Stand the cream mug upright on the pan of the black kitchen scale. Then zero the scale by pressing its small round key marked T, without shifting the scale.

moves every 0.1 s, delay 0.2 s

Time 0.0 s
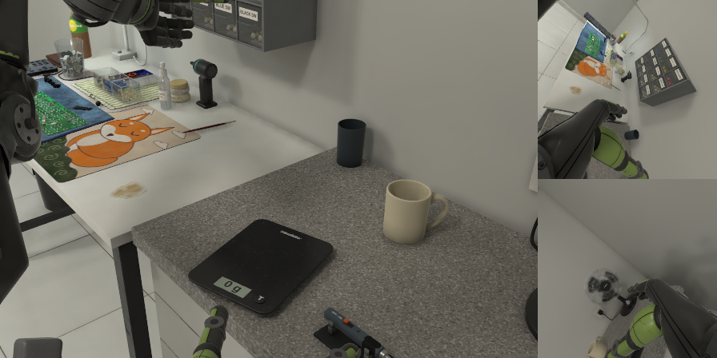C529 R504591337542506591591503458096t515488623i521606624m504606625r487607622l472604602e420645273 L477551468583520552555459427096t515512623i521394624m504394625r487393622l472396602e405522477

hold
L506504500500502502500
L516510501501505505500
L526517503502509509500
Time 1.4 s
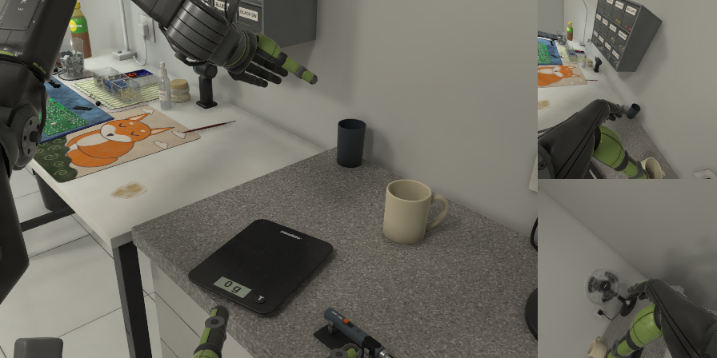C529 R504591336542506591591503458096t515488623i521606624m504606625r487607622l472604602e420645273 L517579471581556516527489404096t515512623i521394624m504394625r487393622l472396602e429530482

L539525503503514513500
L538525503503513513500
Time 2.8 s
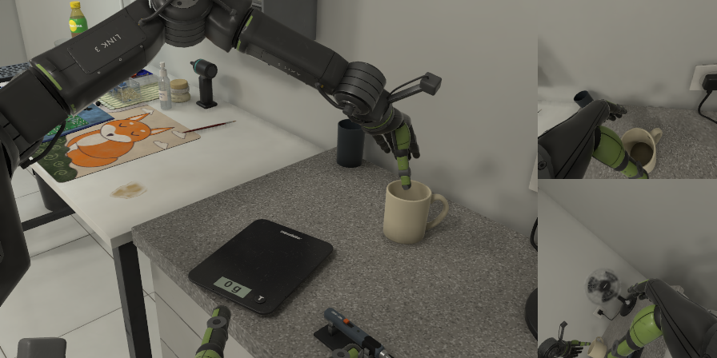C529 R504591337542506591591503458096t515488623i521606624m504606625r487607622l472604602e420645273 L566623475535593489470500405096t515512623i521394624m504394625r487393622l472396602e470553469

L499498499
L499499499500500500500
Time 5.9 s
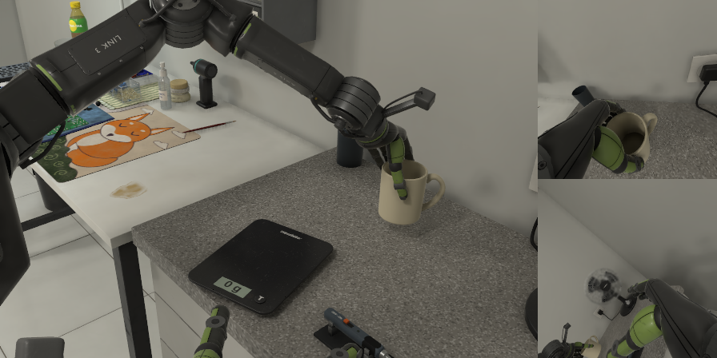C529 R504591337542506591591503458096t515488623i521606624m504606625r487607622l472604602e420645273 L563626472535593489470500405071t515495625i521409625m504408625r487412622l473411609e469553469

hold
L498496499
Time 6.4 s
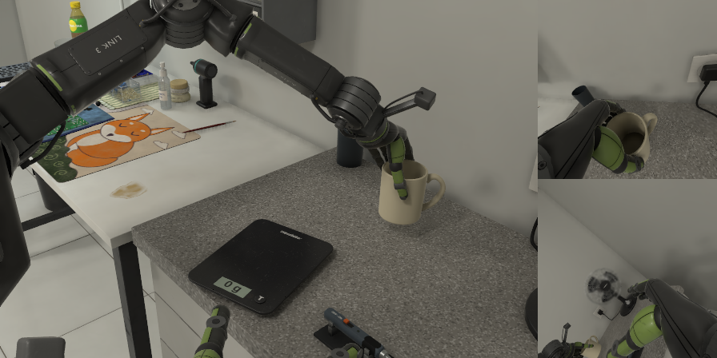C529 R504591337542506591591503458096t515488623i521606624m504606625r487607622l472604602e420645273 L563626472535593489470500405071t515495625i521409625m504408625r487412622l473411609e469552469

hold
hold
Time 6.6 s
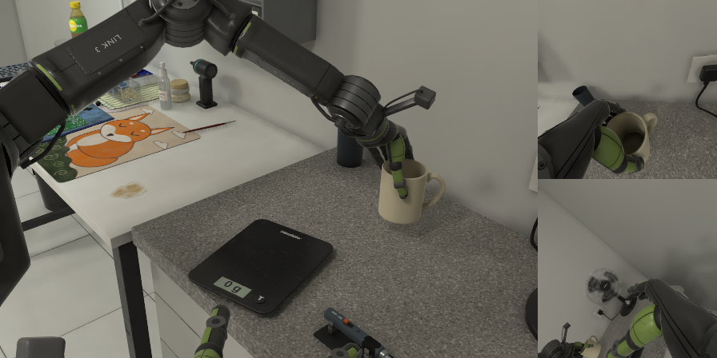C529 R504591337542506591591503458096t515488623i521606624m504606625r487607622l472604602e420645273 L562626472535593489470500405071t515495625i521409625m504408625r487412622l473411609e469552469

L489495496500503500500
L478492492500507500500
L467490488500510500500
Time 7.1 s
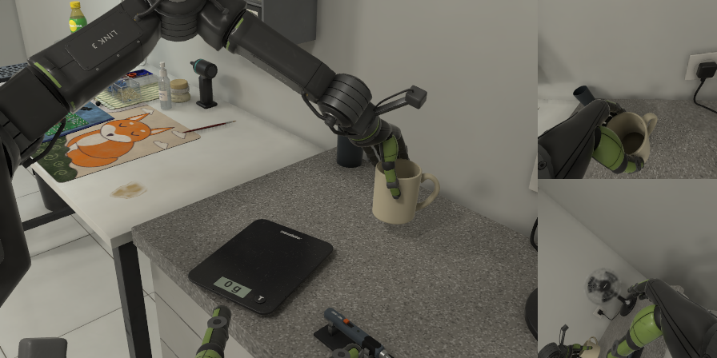C529 R504591337542506591591503458096t515488623i521606624m504606625r487607622l472604602e420645273 L557624469534593487463500407071t515495625i521409625m504408625r487412622l473411609e462548475

R498501520490495496500 L452496482500514500500e463501530
R498503527487494496500 L452498482499515501500
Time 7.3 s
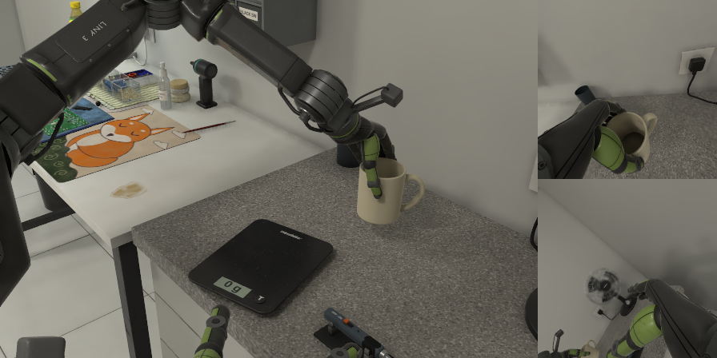C529 R504591337541507591591502459096t515488623i521606624m504606625r487607622l472604602e421645273 L547623466533593483454501411071t515495625i521409625m504408625r487412622l473411609e454546481

R498503530485494495500 L453498482499515501500
R498502530484493494500 L453498482500515500500
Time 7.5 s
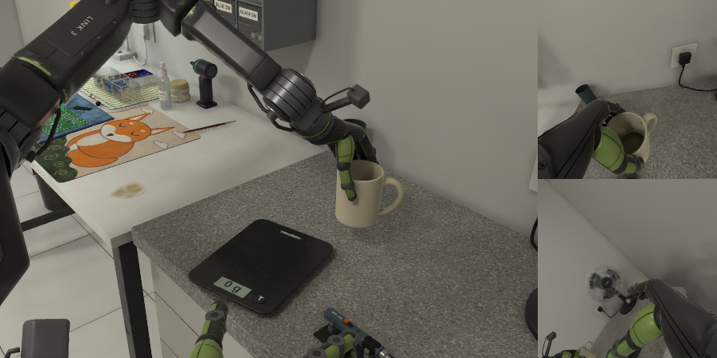C529 R503592343537514592593496463096t515488623i521606624m504606625r487607622l472604602e425643274 L537623462531593480445501417071t515495625i521409625m504408625r487412622l473411609e446547487

R498502530485493495500 L453498482500515500500
R497502530485494495500 L453498482500514500500e461522522
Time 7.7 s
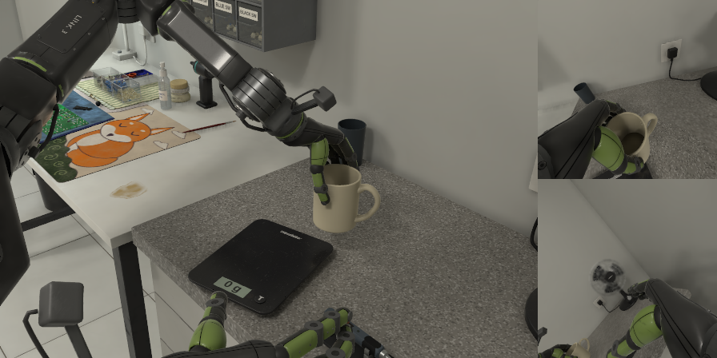C529 R503593350534523591594488468096t515488623i521606624m504606625r487607622l472604602e430641274 L526623458529593476436500423071t515495624i521409625m504408625r487412622l473411609e437550493

R496502530485494495500 L455499483500514501500e463513515
R497502530485493495500 L463507485500512501500e473508509
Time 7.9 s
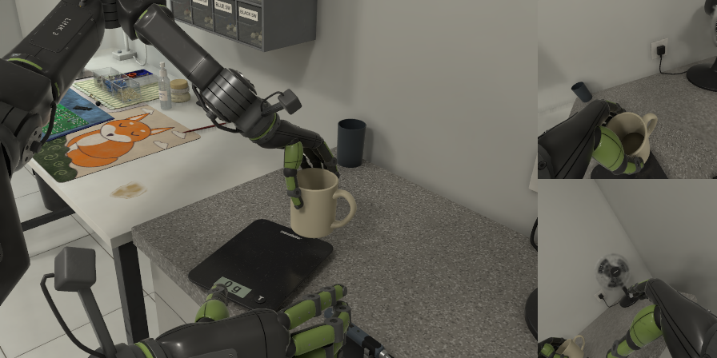C529 R503594357530532590595481475096t515488623i521606624m504606625r487607622l472604602e436639276 L516623454526593473428500431071t515495624i521409625m504408625r487412622l473411609e428555498

R498502530485493495500 L472516488500510501500e484506505
R498503531485493495500 L484518493e494507503
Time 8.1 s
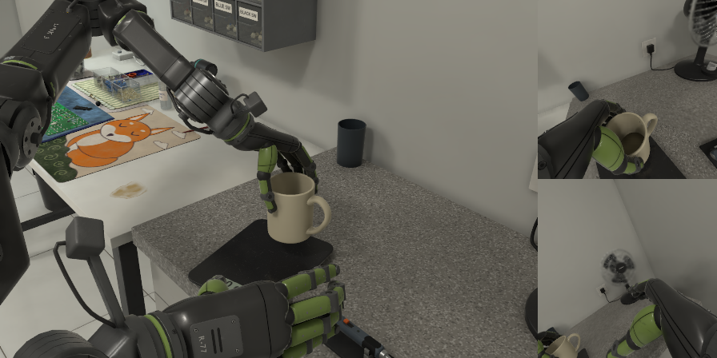C529 R502595364527542587595475482096t515488623i521606624m504606625r487607622l472604602e442636278 L507624451523593471421501438071t515495624i521409625m504408625r487412622l473411609e422557500

R498503532484493495500 L494514498500502500500
R498503532484493495500 L498510500
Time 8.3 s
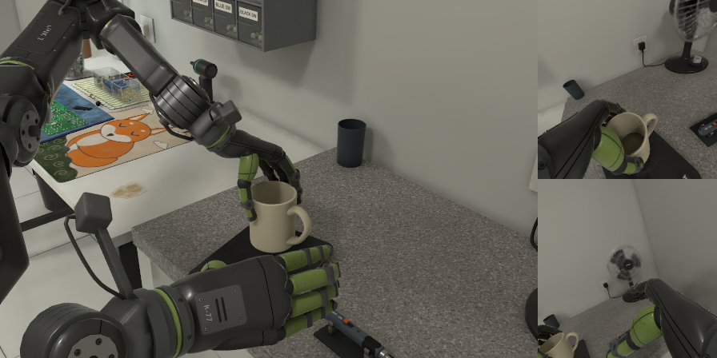C529 R501596370524550583595469491096t515488623i521606624m504606625r487607622l472604602e448633282 L502628449521593470417500444071t515495624i521410625m504408625r487412622l473411609e421559501

R497503532485493495500 L499507499t501483500i500511501m501505500
R496505531485493495500e521486523 L499504499t500493500i500504500m500502500r500501500
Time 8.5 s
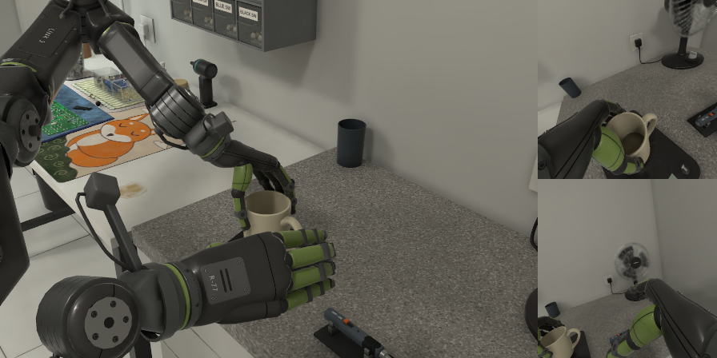C529 R501598377522560577594465500096t515488623i521606624m504606625r487607622l472604602e454629286 L501631449521593470417500444071t514495624i521410625m504408625r487412622l473411609e421561501

R496506530485493494500 L499499499t500501500i500499500m500499500r500499500l500499500
R497507531485493494500 L499490499t500503500i500497500m500497500r500497500l500497499
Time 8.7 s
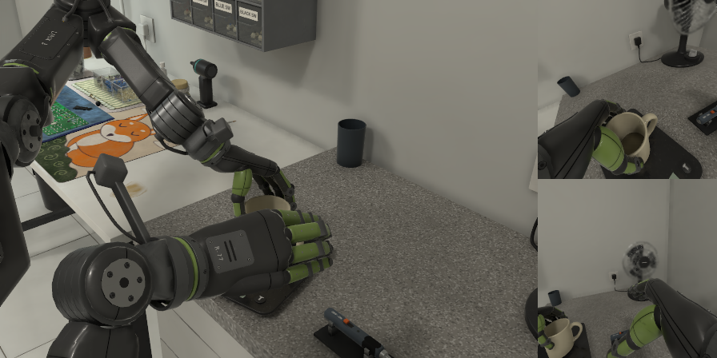C529 R501599384520567571592462509096t515488623i521606624m504606625r487607622l472604602e459626291 L501633449521593469417500444072t514496624i521410626m504408625r487412622l473411609e421563502

R497508531485494495500e523470517 L499480499t500504500i500495500m500495500r500494500l500495498
R496509531485493495500e524460512 L500468500t501516498i500489500m500487500r500481500l500488494
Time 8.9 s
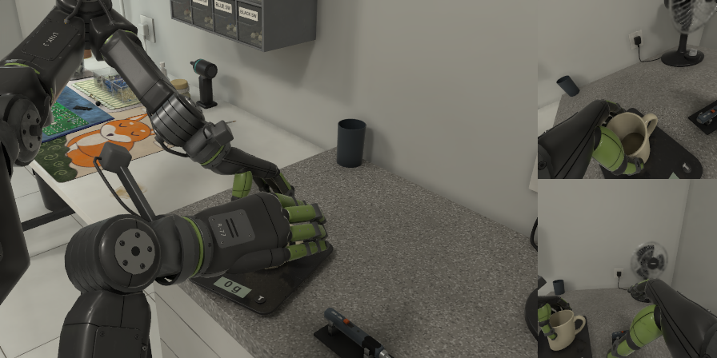C529 R500601391520574564590460519096t515488623i521606624m504606625r487607622l472604602e463622296 L501633449521593470417500444075t514497624i521408625m504407626r487412622l472410609e421562502

R496511529485493495500e521459513 L500461502r500484500l500488495
R496513528485493495500e517463518 L501464515t501509499i500492499l500493497
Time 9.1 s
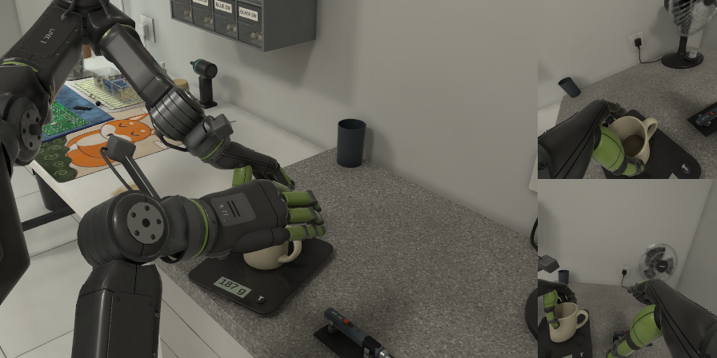C529 R500604398520581556587459528096t515488623i521606624m504606625r487607622l472604602e469613298 L501628449521593470417500444081t514500624i521405626m504403626r487407622l472407607e419555500

R496514529485493495500e514470524 L503470530i500497499
R497516528485493494500e510479528 L504478539l500498499
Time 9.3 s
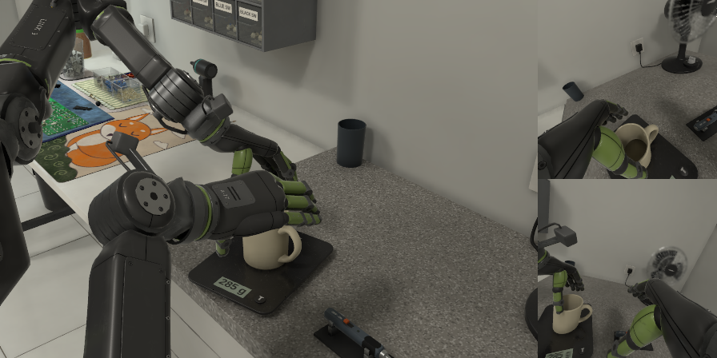C529 R499607404520586547584460537096t515488623i521606624m504606625r487607622l472604602e472605302 L502619450521593470417501444096t515512623i521397625m504394626r487394622l472398603e415547497

R497517527485494495500e506487531 L504484540e479487492
R497516522489495496500 L503489533
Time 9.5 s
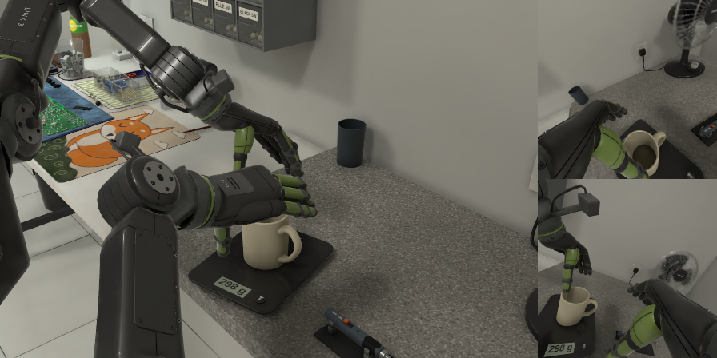C529 R499611410522590538580461546096t515488623i521606624m504606625r487607622l472604602e475600308 L503613458521593469417500444096t515513623i521394624m504393626r487393622l472397603e408541494

R497514517493497497500e502493519 L502493523
R498509508e502492509 L501495511
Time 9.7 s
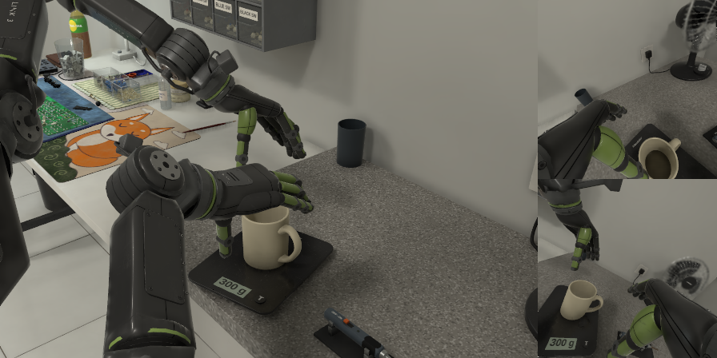C529 R498615416523593529576464554096t515488623i521606624m504606625r487607622l472604602e475598314 L503610466521593469417500444096t515513623i521394624m504393626r487393622l472395602e405540493

R499502502e501496504
R499499499500499500500e500500501
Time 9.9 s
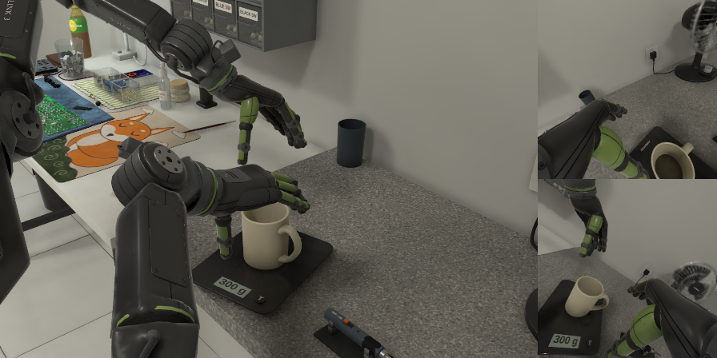C529 R498618419525594525574465557096t515488623i521606624m504606625r487607622l472604602e476596317 L504610471521593469417500444096t515513623i521394624m504393626r487393622l472395602e404539492

R499498499 L499499499
hold
